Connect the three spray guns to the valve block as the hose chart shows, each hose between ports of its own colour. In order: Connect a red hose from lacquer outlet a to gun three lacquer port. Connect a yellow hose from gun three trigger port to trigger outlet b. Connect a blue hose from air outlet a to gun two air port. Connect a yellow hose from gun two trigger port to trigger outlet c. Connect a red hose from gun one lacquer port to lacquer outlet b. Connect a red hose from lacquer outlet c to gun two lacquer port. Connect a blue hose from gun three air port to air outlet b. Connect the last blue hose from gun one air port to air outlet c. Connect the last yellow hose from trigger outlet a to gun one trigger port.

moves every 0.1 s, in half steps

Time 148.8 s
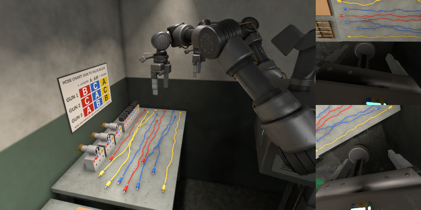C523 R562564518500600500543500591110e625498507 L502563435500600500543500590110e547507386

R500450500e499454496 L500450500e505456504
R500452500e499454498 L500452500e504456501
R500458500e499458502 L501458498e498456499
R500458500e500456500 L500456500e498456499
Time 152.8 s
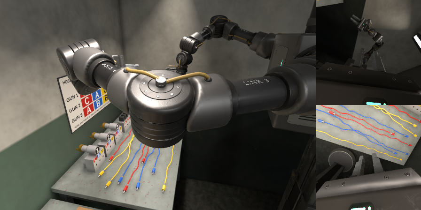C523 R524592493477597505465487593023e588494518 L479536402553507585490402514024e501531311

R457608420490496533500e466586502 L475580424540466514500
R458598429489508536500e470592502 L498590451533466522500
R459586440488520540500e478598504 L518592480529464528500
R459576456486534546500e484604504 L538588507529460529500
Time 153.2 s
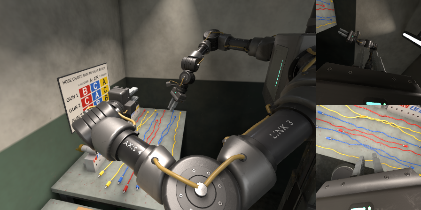C523 R515612479453588501476486596023e581512518 L479555393530492595506401490024e514558292

R460562473485548552500e488604498 L550576521529456529500e597616447
R464544495485560556500e495602496 L560564530528448525500e607610457
R468526516486568561500e503610497 L562548531526436518500
R481508530486572562500e518618501 L548540521518424510500
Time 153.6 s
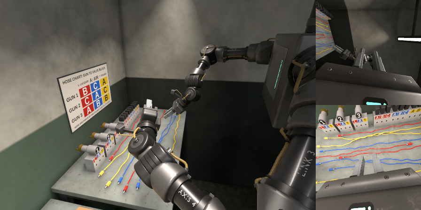C523 R508620478427565520523496597023e580534517 L490567398493477597530407480024e535581282

R500496535488572561500 L530538505506416502500
R521488519490570555500 L515554492488418492500
R541488489493566546500 L505574485469424485500
R556496452494552519500 L501590484453438482500
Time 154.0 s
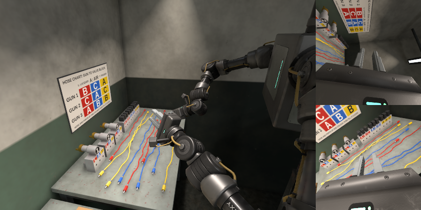C523 R513619480426541552563517576023e583557513 L493579396441491580528405510024e558598283

R563504423495534490500 L503604488441454480500
R561508420490516470500 L514608496431472479500
R553506432489500461500 L521606500424484482500
R542502450487488459500 L526596497421494485500
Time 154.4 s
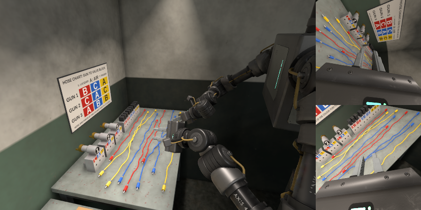C523 R525620464441560554571507570023e594585503 L496600394429534561511420559024e564606292

R536500465486480462500 L528590492419500484500
R529500481488482471500 L523568486431504488500e450494529
R519500493492486483500 L515542486450506493500e467500528
R513498500495488488500e528522490 L512528487462506495500e491510531
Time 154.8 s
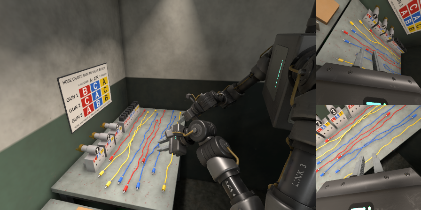C523 R530620460449575542564500577023e606599495 L500612392433562542510451587024e558607299

R512498502497488491500 L515526490466506494500e494508527
R515500505495490490500 L512520487466506494500e476496516
R517500507495490490500 L511522483462508495500e472494517
R521500513493486488500 L516524475452510492500
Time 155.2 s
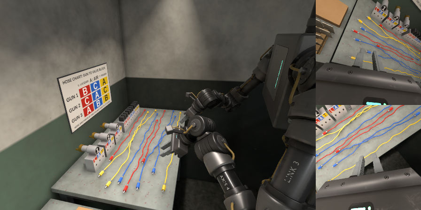C523 R533620461451579536558499581023e613604492 L502617389437572530512471595024e555607303

R524502518495484488500 L515518471448510493500
R523504519497486491500 L514512475456510493500
R516502515499492496500 L507504483472506496500
L505502491486502498500
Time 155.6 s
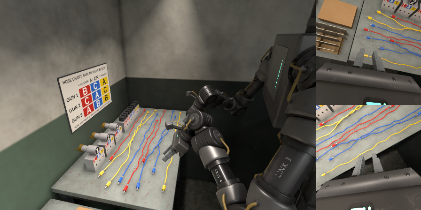C523 R537621465453584529550498587023e621609488 L504619384441580511518500598024e551607308

R501500502500500500500
hold
hold
B500500498
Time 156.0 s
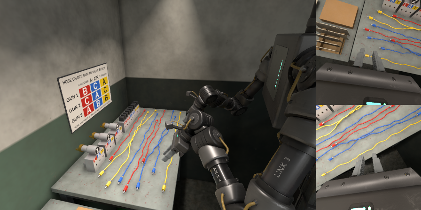C523 R538621465453584529550498587023e621609488 L504619383442581509518502598024e550607309

B502500490
B504500477
L499500504 B506500462
R501502504 B508500449
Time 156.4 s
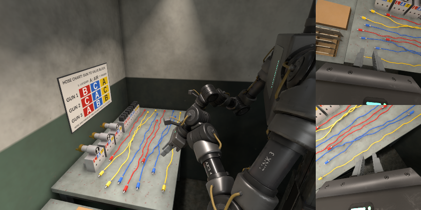C523 R542621473456584533557498582023e626609489 L503619394442581514526502597024e545607315

B510499438
L501500504 B512499430
L501500502500502500500 B513499425
B513499423
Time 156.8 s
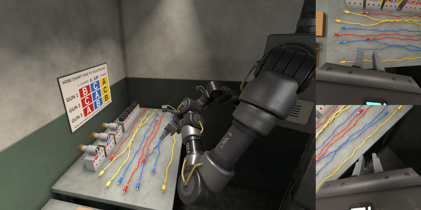C523 R558621493463584541572498569023e643609492 L503619424447581526546502589024e529607336

L500500500 B513499422
R502498501 B512499425
B512499430
B510499438
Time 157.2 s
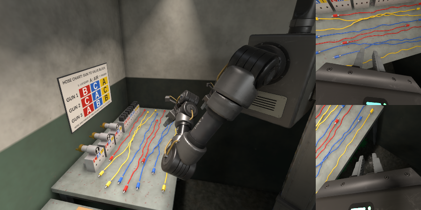C523 R579621510473584548585498552023e661609490 L510619454453581536563502577024e517607363

R501500498 B509499448
R499500498 B506500462
L499498496 B504500475
R497498497 B502500488
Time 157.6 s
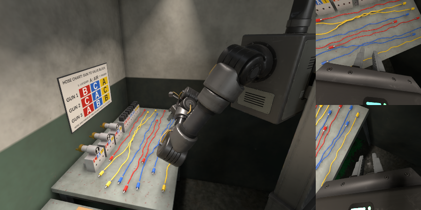C523 R590621516478584550590498543023e671609488 L516619468457581541571502570024e512607379

R497498497 L498500493500498500500 B507500498
B517500504
B530500506
B541500508
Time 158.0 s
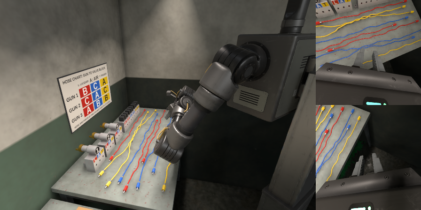C523 R584620522477583550590498544023e667609494 L511619473456580540570502572024e508607385

B551500509
B559501511
B565501512
B566501511
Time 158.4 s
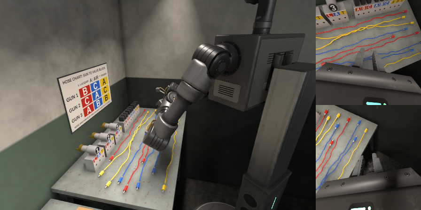C523 R567621543476584549588498547023e652609515 L496619491455581539568502574024e497607401

B566500509
B562500510
B555500510
B546500509
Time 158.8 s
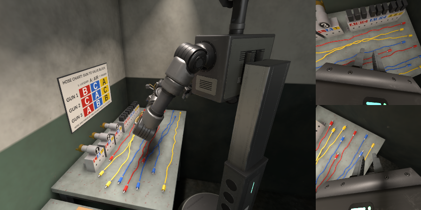C523 R550621564475584548587498549023e635609538 L480620510455581537566502575024e483607420

B536500506
L504496495 B523500504
B510500503
B502500507
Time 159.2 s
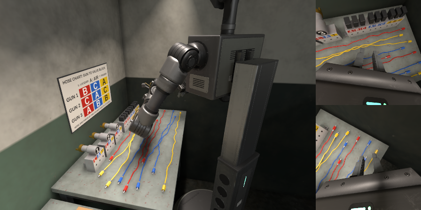C523 R543621570474584548586498550023e628609547 L474620515454581537564502576024e478607427

B499500516
B500500530
R496500499 L496502499 B500500543
L494502500 B500500554
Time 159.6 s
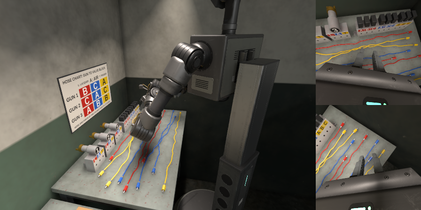C523 R533621564469584545581498559023e620609550 L469619503450581532557502582024e480607418

B500500563
R499498496 L501498496 B500500570
R501498496500498500500 B500500576
L501500496 B500500579
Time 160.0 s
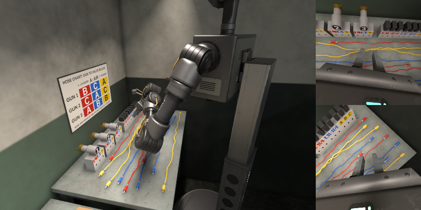C523 R510621549460584538567498575023e600609554 L461619476445581521539502592024e488607397

B500500580
B500500577
B500500574
B500500567
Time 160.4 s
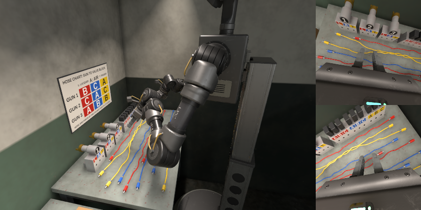C523 R490621529453584528549498587023e577609553 L458620447442581509517502598024e503607375

B500500560
L501498502 B500500550
B500500537
R501500502 L499500504 B500500525
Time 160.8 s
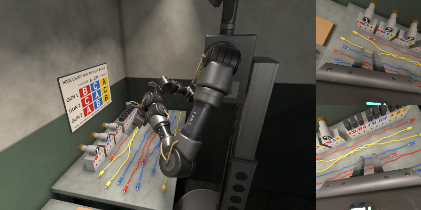C523 R481621516450584522537498593023e562609550 L460619431441581501505502600024e515607363

B500500512
R503500505500502500500 L501500504
hold
hold
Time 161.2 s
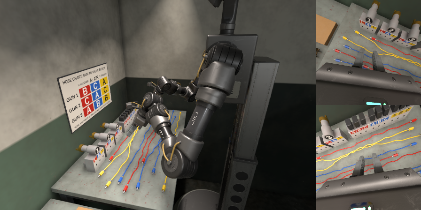C523 R480621514450584521536498593023e559609550 L460619429441581500503502600024e517607362

hold
hold
R497506516500504500500 L496506501502496499500
R495516538498512499500 L491514503504488499500
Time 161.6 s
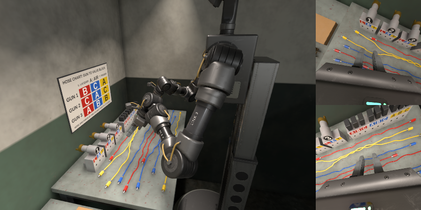C523 R480621515450584522537498593023e560609550 L460620429441581500502501600024e517607362

R490526568496528501500 L483522508509474497500
R486534588494542500500 L476528510516462496500
R482540603494548500500 L469538512518454495500
R480544609491550502500 L465546513519454493500
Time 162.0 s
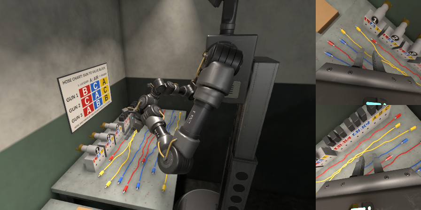C523 R477629535458585532563502578023e562608555 L454627431445583492473491596024e514607366

R481544611491550503500 L461550513521454494500
R483544612491550503500 L461552513520454496500
R483544614491550503500 L461554513518454495500
R481544613488548505500 L458554515518454495500
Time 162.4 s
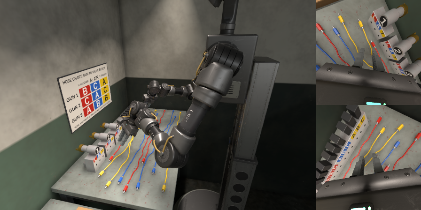C523 R473638558469587539586508550023e563608557 L446638433452587487443481580024e511608374

R481544613486548506500 L458554515520454496500
R483544614484550506500 L458554515520454496500
R482542609484550506500 L462550514518456495500
R482542609484550506500 L466544511519454493500
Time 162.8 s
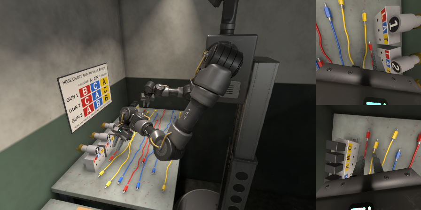C523 R470648582480591537598515516023e558608552 L437649436461591484420474554024e509609385

R482540601482548505500 L472534510520454496500
R483534591480548504500 L477528508520456496500
R487524565482540503500 L486520506516464496500
R492516541489530503500 L491512503511474497500
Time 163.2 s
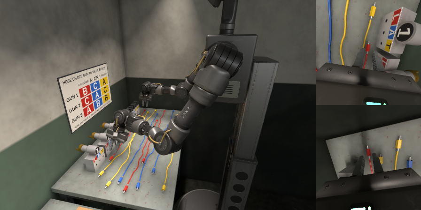C523 R467655598488595530597517483023e545602551 L433655438469594486407473525024e509609396

R497506518496514501500 L496504501504486499500
hold
R500498500500500500500
hold
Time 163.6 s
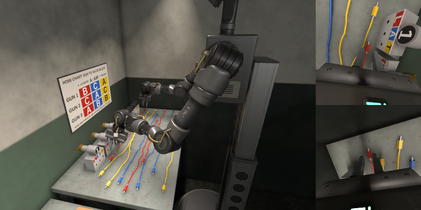C523 R467655600489595529596517479023e542600551 L433655438469594485406473521024e509609397

hold
hold
hold
R501498498
L501500498
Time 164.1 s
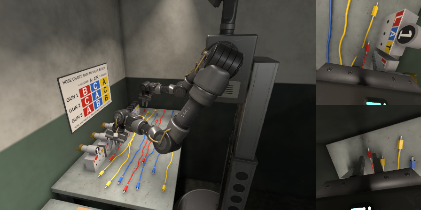C523 R467655600489595529596517479023e542600551 L433655438469594485406473521024e509609397

hold
hold
hold
R498516499 L496510501501500498497
R496532499 L489524503501498496500
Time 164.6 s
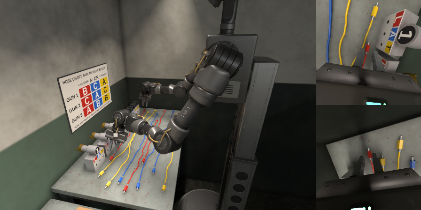C523 R467655600489595529596517479023e542600551 L433655438469594485406473521024e509609397

R492546500 L486538504499498496500
R492550500 L486542504499500496500
R494542500 L491536502
R496528501500500500476 L493524502
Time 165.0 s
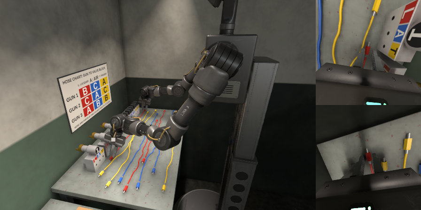C523 R465666600489595529596517479023e539598550 L430664439473595485405476520021e508608403

R498514499 L489512501
L482504503
L482508503
L482514503
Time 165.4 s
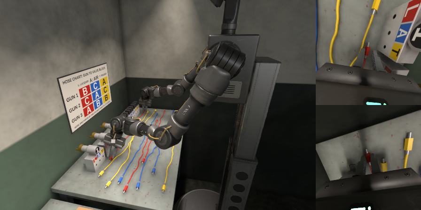C523 R466667599489595529596518479014e537597549 L429665439471595486406474521021e508607404

L485516502
L487516500498496493479
L492516500496496493500
L492516498
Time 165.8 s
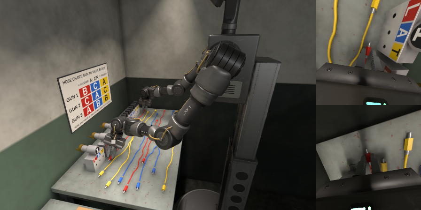C523 R466667599489595529596518479014e537597549 L428666439469594487406472521011e509608404

L494516498
hold
hold
hold
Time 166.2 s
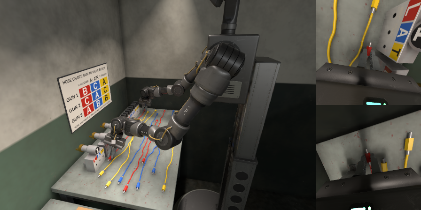C523 R465667600489595529596518479014e537597549 L428666439469594487406472521010e509608404

hold
hold
hold
R491506503
R491508503
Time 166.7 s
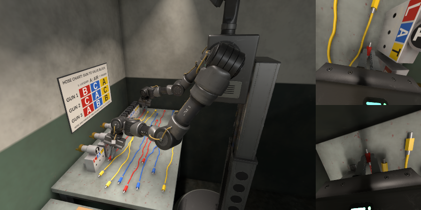C523 R465667600489595529596518479014e537597550 L428666439469594487406472521010e509608404

R491508502
hold
hold
L494514498495498490514
L494512498
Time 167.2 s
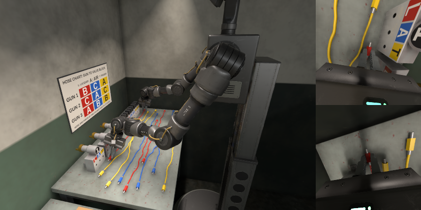C523 R465667600489595529596518479014e536596550 L429665439469594487406472521011e509608404

hold
R494508500500498500500
L492508500497496495500
hold
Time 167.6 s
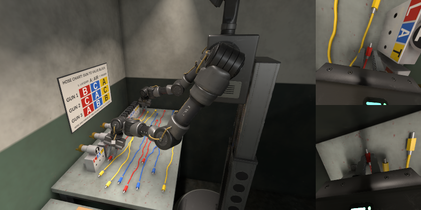C523 R464667600489595529596518480014e537596550 L429666439470594486406473521023e509608404

hold
hold
L494490498
L499468498
L502440499
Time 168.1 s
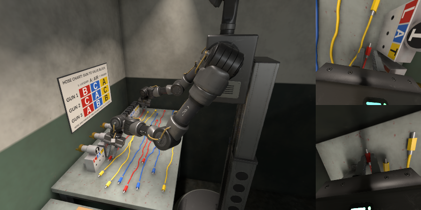C523 R464667600489595529596517480014e537596550 L429664438471595485406474521024e508608403

L509428498
L518454497
L520490497
L513506498499500498500
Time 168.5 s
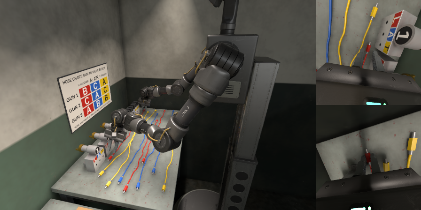C523 R464667600489595529596518480014e537596550 L432655438472595485405475520024e508608399

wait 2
L499502502
hold
R500508500
L497502503
hold
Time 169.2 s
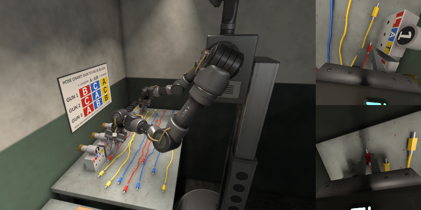C523 R464667600489595529596518480014e537596550 L432655438472595485405476520024e508608399

hold
L499502502
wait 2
L493514502501502504500
L486530504503504511500
L482546505502506513500
